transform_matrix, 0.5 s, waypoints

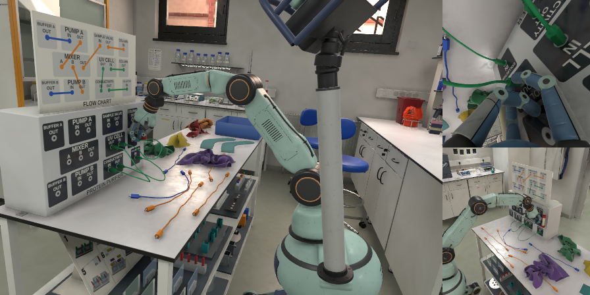R 680 -107 154, 47 -9 -88, 88 8 46, 20, tips 0 29 102, 10 -7 140, -12 -6 140. Base. Camera 10 928 455, 27 -93 -25, -95 -29 8
matrix: -0.025 0.882 0.470 0.680 0.993 0.078 -0.094 -0.107 -0.119 0.464 -0.878 0.154; gripper: 0.020; thumb: 0.000 0.029 0.102; index: 0.010 -0.007 0.140; middle: -0.012 -0.006 0.140
base: 0.000 0.000 0.000

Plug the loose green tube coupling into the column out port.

matrix: -0.024 0.879 0.475 0.675 0.993 0.077 -0.093 -0.107 -0.118 0.470 -0.875 0.154; gripper: 0.006; thumb: 0.000 0.028 0.102; index: 0.006 0.000 0.136; middle: -0.008 0.001 0.135
